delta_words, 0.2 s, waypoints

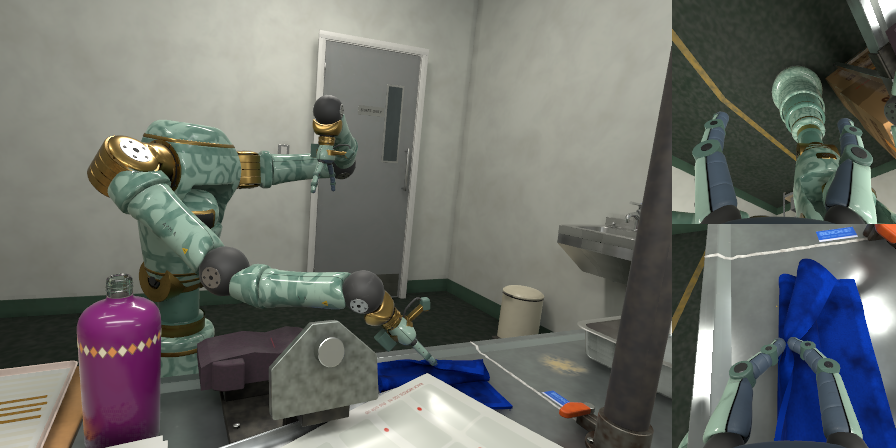R 178 318 615, 71 68 15, 22 -2 -98, 0, tips 0 -4 98, 0 7 99. L -24 63 895, 0 100 0, -44 0 -90, 83, tips 0 50 96, 0 -49 97. Camera 357, 1 16 99, 100 -6 0

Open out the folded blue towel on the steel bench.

R left 8 down 3 away 35 tipaway 9 cw 1 tipleft 1 close 1t500524483i500466473 L right 0
